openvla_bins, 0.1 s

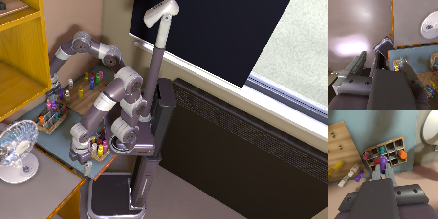R -675 -60 1629, -21 68 70, -48 55 -68, 15. L -373 245 1195, -23 70 68, -67 -62 41, 94. Base. Camera 1426, 21 -69 -69

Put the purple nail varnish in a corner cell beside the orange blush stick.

123 145 121 132 117 117 25 128 128 128 128 128 128 255 128 128 128
